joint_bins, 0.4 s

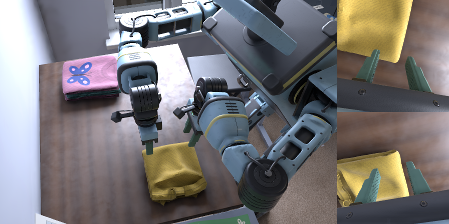R joints 126 11 -89 86 -87 91 91, 520 9 73, 0 2 -100, -26 -97 -2, 47. L joints 124 24 -87 131 78 -92 91, 388 46 71, 25 -6 -97, -26 -97 -1, 46. Torso joints 302. Base. Camera 779 606 985, -32 -57 -76, -88 48 0

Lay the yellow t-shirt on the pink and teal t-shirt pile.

127 130 128 130 128 128 128 109 127 126 127 127 127 128 130 107 128 128 128 128
